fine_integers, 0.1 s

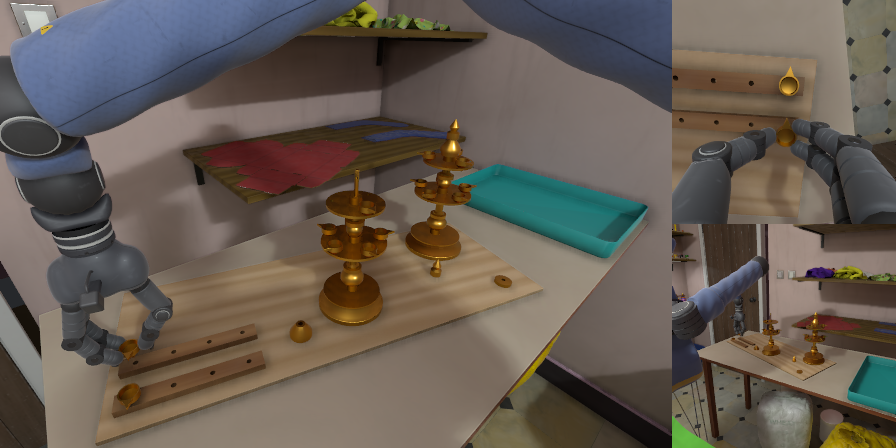R 749 200 65, 0 0 -100, 17 98 0, 18, tips 0 -21 177, 15 20 178, -15 20 178. Camera 282 136 478, 73 -48 -49, -55 -84 2
74860,20035,6496,-2753,-31252,2,1826,0,-2113,17652,1517,1961,17820,-1517,1966,17761

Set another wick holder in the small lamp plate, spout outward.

74880,19144,8343,-2415,-31266,0,345,0,-1537,17423,1517,1504,17693,-1517,1609,17651
